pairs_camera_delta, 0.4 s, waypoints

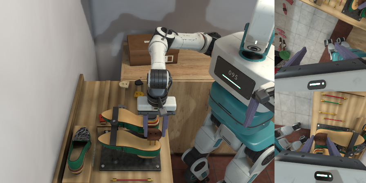R 65 155 1036, 0 75 66, -100 -1 0, 55. L 377 138 811, 0 75 66, -49 -58 65, 128. Camera 1857, 0 -75 -66

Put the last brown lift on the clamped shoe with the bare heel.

R: position x=-1 y=+13 z=-1 rotation rx=-0.3 ry=-0.1 rz=+0.2 grip=-9 | L: position x=+0 y=+0 z=+0
